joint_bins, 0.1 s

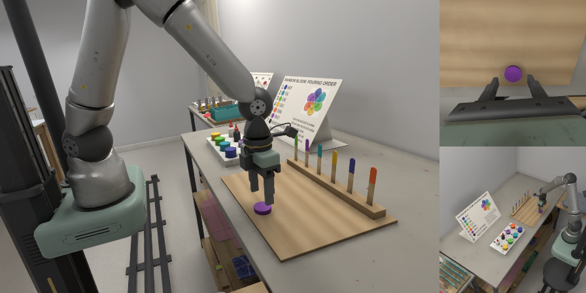R joints 37 25 14 120 -10 36 -20, 432 -187 58, 0 0 -100, 7 -100 0, 62. Torso joints 494. Base. Camera 208 -686 383, 24 91 -33, 95 -29 -11

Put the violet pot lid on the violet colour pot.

127 131 127 129 127 124 129 145 128 128 128 128
